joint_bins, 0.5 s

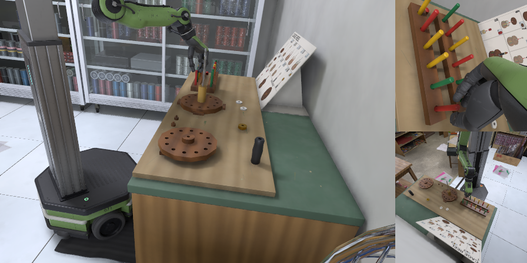R joints -4 16 94 -62 1, 431 -303 849, -16 -25 -95, 99 -4 -16, 17, tips 15 31 125, 24 62 125, 6 63 126, -10 41 66. Torso joints 872. Base. Camera -275 -1229 1169, 55 69 -48, 80 -59 7

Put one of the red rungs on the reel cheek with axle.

128 127 124 132 126 30 128 132 128 128 125 127 128 124 128 128 128 128 128 128 128 128
